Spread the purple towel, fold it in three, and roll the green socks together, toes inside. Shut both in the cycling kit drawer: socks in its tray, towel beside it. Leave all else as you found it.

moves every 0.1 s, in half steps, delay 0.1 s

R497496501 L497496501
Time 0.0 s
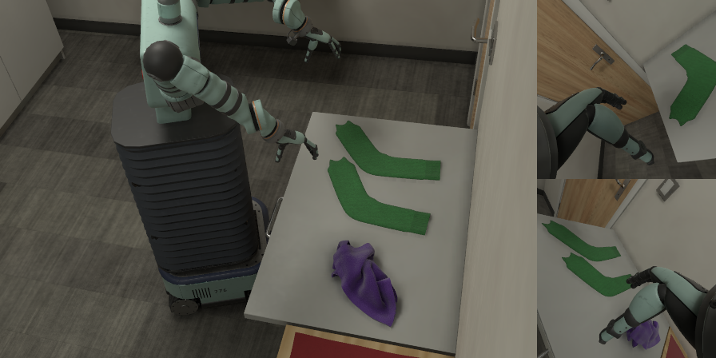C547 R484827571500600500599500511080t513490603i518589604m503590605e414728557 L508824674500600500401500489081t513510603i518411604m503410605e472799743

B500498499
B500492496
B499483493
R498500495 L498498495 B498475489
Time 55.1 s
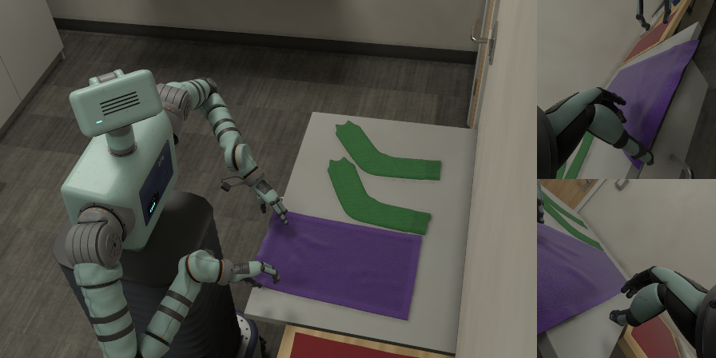C547 R460867497544590504590456508034t513516605i518563605m504563605e380851432 L465879563518597483430525567078t512510603i517411604m503430605e413831654

Lm500487499
hold
R504498499499502502500 L507492498500498500500t500496501i500509501m500505499
R518498498501504504500 L523482493501496503500t500490501i500514501m500512500
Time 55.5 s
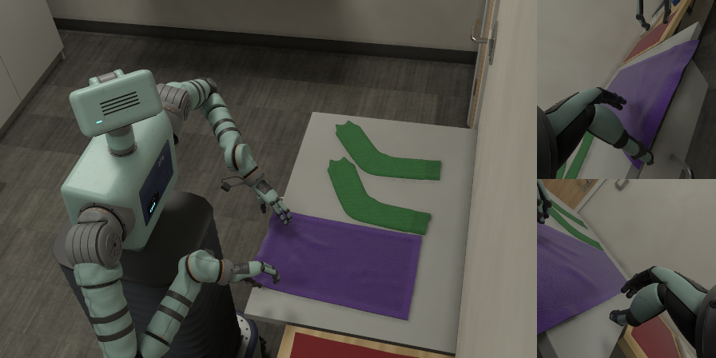C547 R460867497543590504590456508034t513516605i518563605m504563605e381852432 L465878563518597483430525567081t512510603i518411604m503412605e414831653

R535498495501508509500t500502500 L544472488503492503500t500487501i500514501m500513500
R553500493502512513500t500509499i500495500m500498500 L565464484504486506500t500487500i500512500m500512500e569504477
R564500492501514515500t500502500i500499500m500499500 L579466480504484508500t500489500i500512500m500512500
R568500492501514515500t500509498i500494499m500496499e563500532 L583476480504484508500t500488500i500511500m500512500
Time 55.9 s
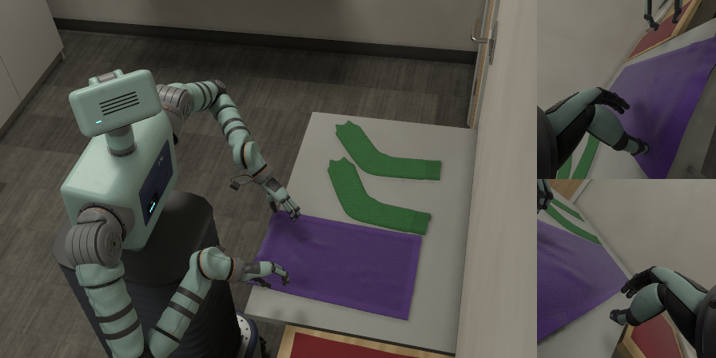C547 R469868496536593502593464501028t513520604i518560605m504562605e390853438 L477873560516598487424520562055t512496605i518429605m503427605e428833648

R568498492501514515500t500497500i500501500m500499500e564494530 L583486480506484506500t500488500i500505500m500510500
R568498494501514515500e562492536 L584490478506484506500t500495500i500505500m500505500
R568498494503514516500e561490538 L584492478504484508500t500497500m500503500
R566500491503516516500e562486536 L583494480504482508500t500501500i500501500m500501500
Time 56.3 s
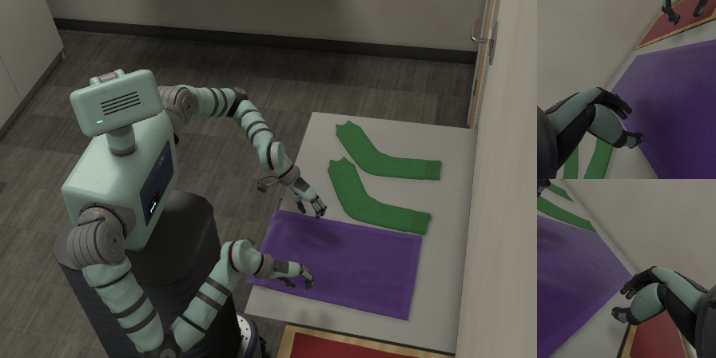C547 R483868495526597500596474491027t513520604i518560605m504560605e400852444 L494871556511599492417514554035t512485605i518437605m503438605e439834640

R567500489501516515500 L585494480504482506500t501493499i500504499m500503499
R569498490501514515500 L586494478504484506500t500499500i500501500m500501500
R568500492501514515500 L584494478506484506500t500496500i500503500m500501500
R566500491501514515500 L583496480506484506500t500501500i500499500m500499500
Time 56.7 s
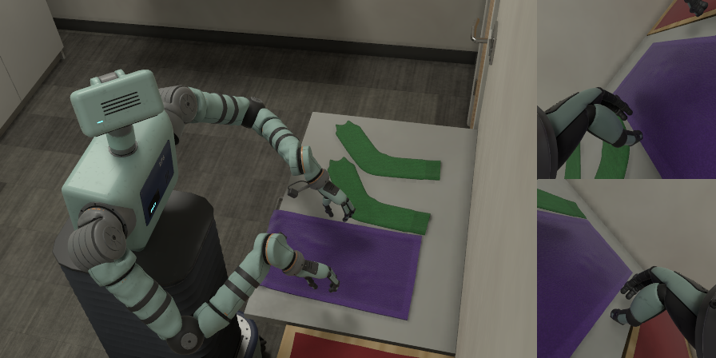C547 R500869493511599499597489479030t513518604i518561605m504561605e417846454 L515870551505600497409506541029t513482604i518440605m504440605e455834624

R560498493502514513500e559456526 L573496483504484506500i500499500m500499500
R547498493501510509500e551454511 L558496486503488503500t500501500
R529498495501506504500e535464502 L535496489502492501500
R510496495499504502500 L514496496
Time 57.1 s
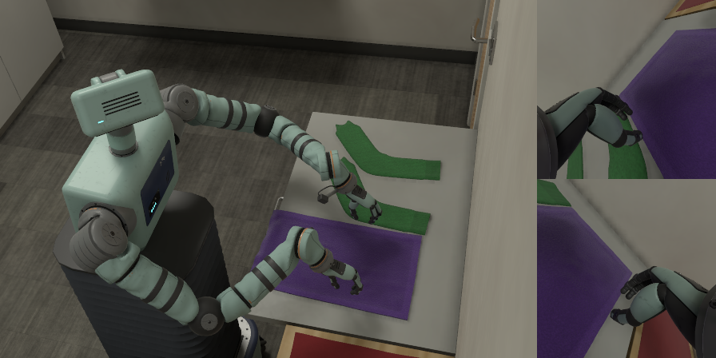C547 R512870491501600500595499470030t513518604i518561605m504561605e428838458 L530870547500600500405500532030t513482604i518440605m503439605e463832613

hold
hold
L496496499
R500506500 L498506499
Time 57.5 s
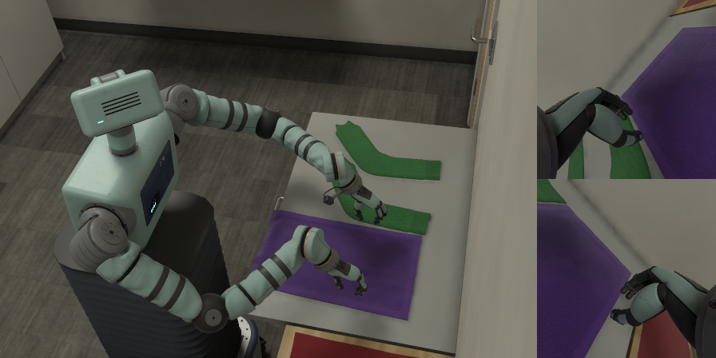C547 R513870491500600499595499469030t513518604i518561605m504561605e428837458 L531870547500600500405500531030t513482604i518440605m503439605e463832613

R503524497 L502524501
R503540497500498500500 L504538501500498500500
R505546498 L503546503
R503544497 L501544503
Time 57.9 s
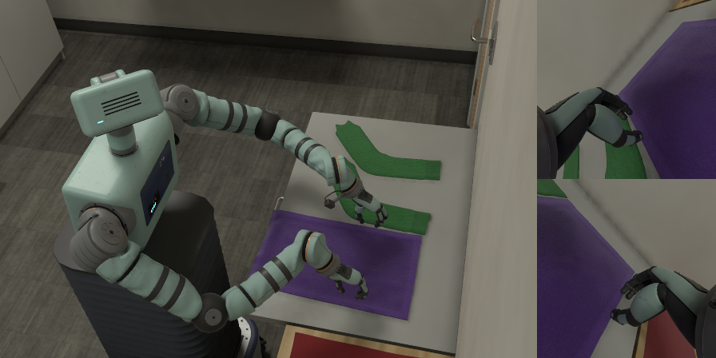C547 R514876491500600499595500469030t513518604i518561605m504561605e428838458 L532875547500600500405500530030t513482604i518440605m503439605e462834612

R501532498 L499534502
R498518499 L498518499
R496506499 L496506499
hold
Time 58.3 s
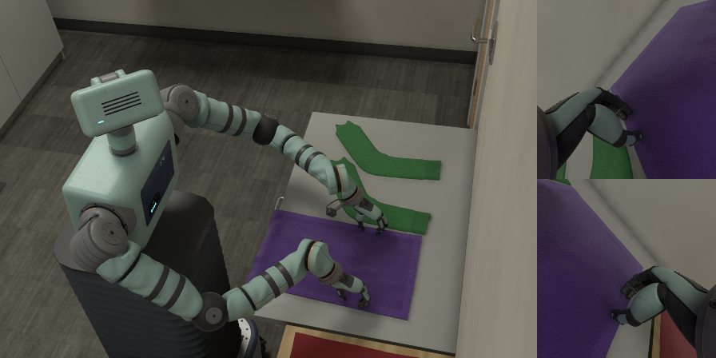C547 R515883491500600499595499470030t513518604i518561605m504561605e428839459 L533883548500600500405500530030t513482604i518440605m503439605e461836611

hold
Rt500504500i500496500m500496500 Lt500495500i500505500m500504500
hold
Ri500496500m500496500 L498498499t500495500i500505500m500504500
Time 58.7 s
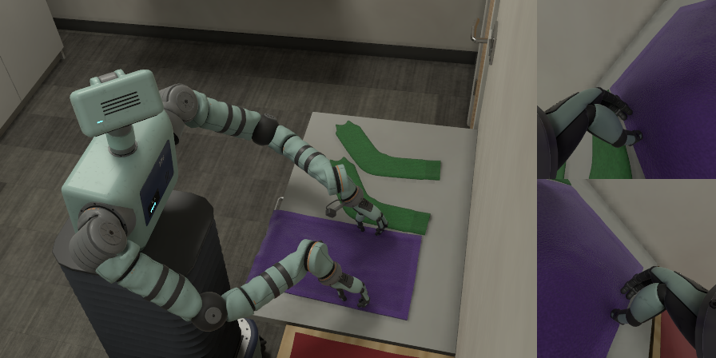C547 R515883491501600499595499470027t513520604i518559605m504559605e428839459 L533884548500600500405500530026t512480604i518442605m503441605e461836611

Rt500504500i500496500m500496500 Lt500496500i500505500m500504500
Ri500496500m500496500 Lt500496500i500505500m500504500
Rt500504500i500496500m500496500 Lt500496500i500505500m500504501
Rt500504500i500495500m500495500 Lt500495500i500506500m500504501
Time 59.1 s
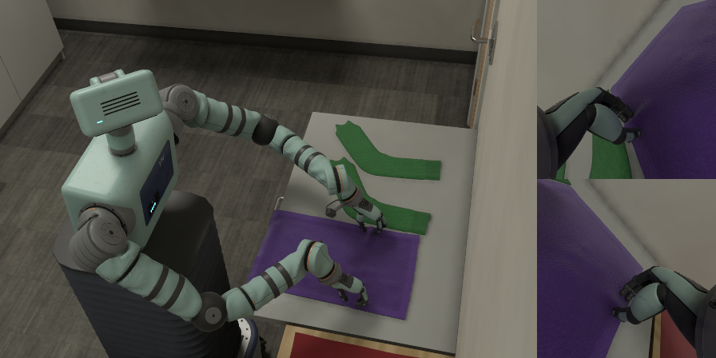C547 R515883491501600499595499470020t513523604i518555605m504555605e428839459 L533883548500600500405500530018t512477605i518447605m504446605e461836611

Rt500504500i500495500m500495500 Lt500495500i500506500m500505500
Rt500505500i500495500m500495500 Lt500494500i500506500m500506500
Rt500505500i500495500m500495500 Lt500493500i500506500m500506500
Rt500505500i500494500m500495500 Lt500493499i500506499m500505499
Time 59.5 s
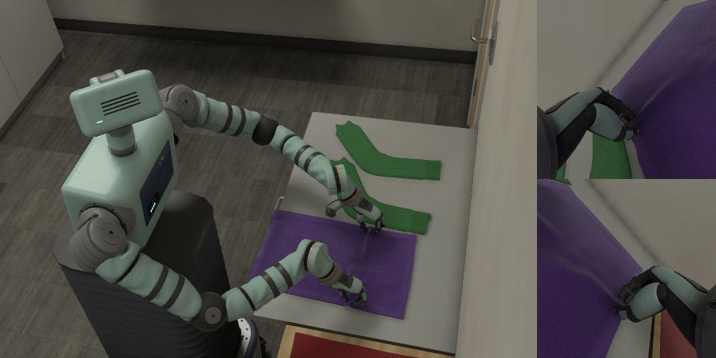C547 R515883491501600499595499470012t513525605i518551606m504550605e428839459 L532883548500600500405500530009t512473605i518453606m504451605e461836611

Rt500506500i500494500m500494500 Lt500492499i500507498m500506499
Rt500506499i500493499m500494499 Li500506498m500506500
Rt500504499i500492498m500494499 Lt500496499i499502500
Rt500502499i500492498m500494499 Lm500506500
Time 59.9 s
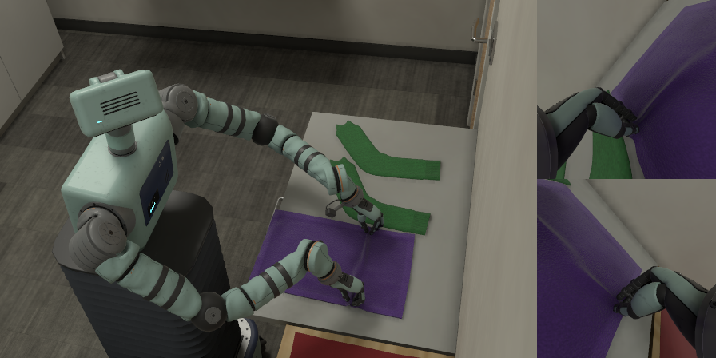C547 R515883491501600499595499470004t513529605i518546606m504544606e428839459 L532883548500600500405500530002t512471606i519456606m503456606e461836611

Rt500506498i499495498m500498499 Lt501483495i498509497m500505497
Rt501520493i498489495m500495497 Lt503471488i498516492m501508494
Rt503531486i497482491m501491494 Lt505461480i498522488m501511492
R498492499500498500500t504535483i497480489m501489494 L500492500
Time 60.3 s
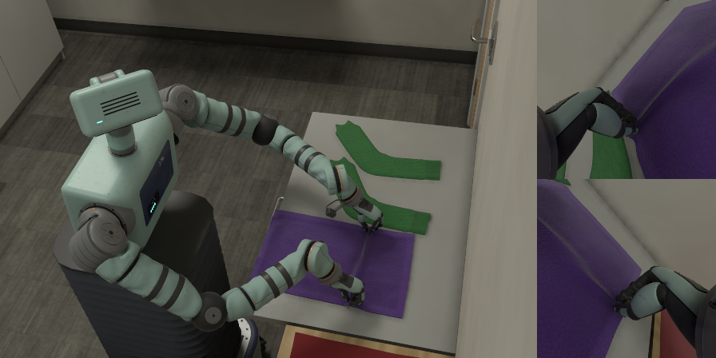C547 R515883491501600499595499470001t513528605i518541605m503542605e428839459 L533883548500600500405500530000t512471606i518458606m503458606e461836611

R501472498500496500500 L501472498500502500500
R508454496500496500500 L508454496500504500500
R517446493500496500500i497477488e521472494 L517446493500504500500t505464481
R526450492e527466496 L524450491
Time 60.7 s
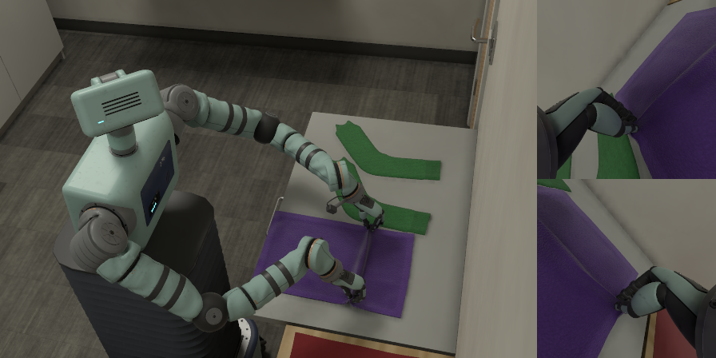C547 R516878490500600499596499472000t514532605i518543606m504542605e429837458 L534878547500600500405500532000t512469605i518457606m505458606e462834611

R529458491e528466505 L529456489
R524470491m500488493 L525468489
R512484496t503532482 L511484493
L501494498
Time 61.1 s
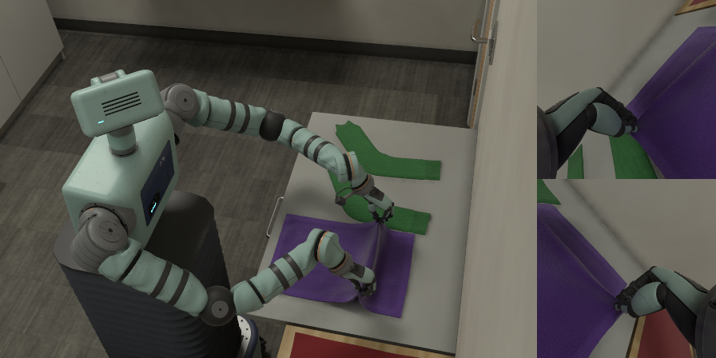C547 R522870489500600499596500473000t514532605i518543606m504542605e434831459 L540870545500600500405500532000t512469605i518457606m505457606e467829607

R496496499501500498500
R496496499
hold
hold
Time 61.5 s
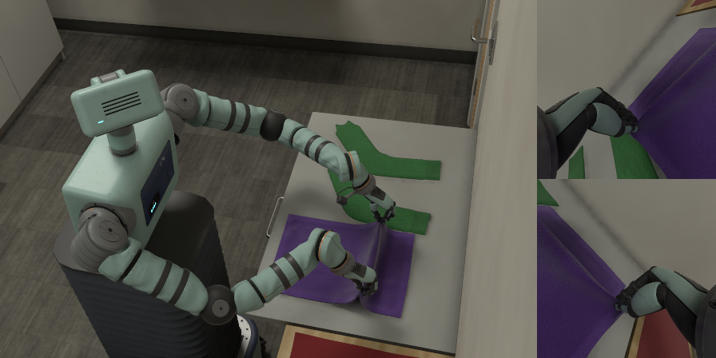C547 R523869488501600500596499473000t514532605i518543606m504541605e434831459 L540869545500600500405500532000t512469605i518457606m505457606e467829607

hold
R484480503500496500500 L479480506
R470462509500492500500 L458462511500498500500
R451452515500490500500 L439452517501498498500
R433448517501488498500 L423448522501502498500
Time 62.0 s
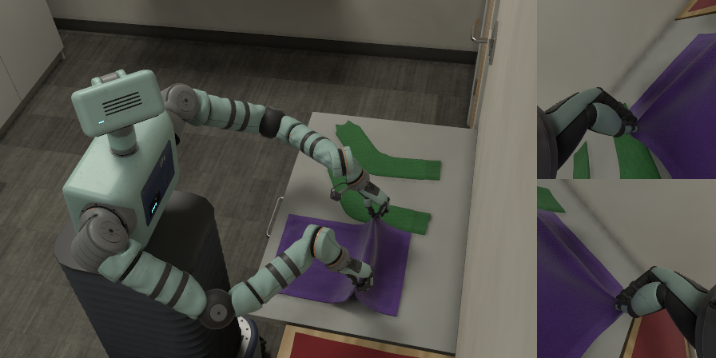C547 R518864490501600500597499477000t514532605i518543606m504541605e433832457 L535864547501600500405501532000t512469605i518457606m505457606e466829611

R421452520499486496500 L414450523499506497500
R412460523499488496500e465530480 L410458522499510497500e472490562
R407472523499490496500 L407472525499512496500
R406488523499490497500 L405488525499510496500
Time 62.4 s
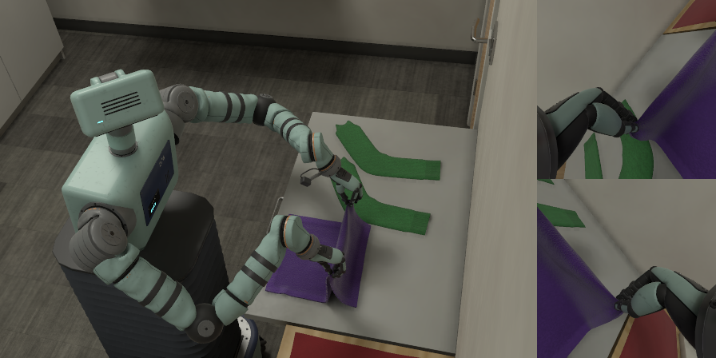C547 R501855495505600500599495486000t514532605i518543606m504541605e425838452 L516855552504600499407504537000t512469605i518457606m505457606e460828624

R407514523499492497500 L407514523499508497500
R412534523499494496500 L410534522499506497500
R414544522499494497500e441536488 L414544523499504497500
R417548520499496497500e442530484 L419548521499504497500
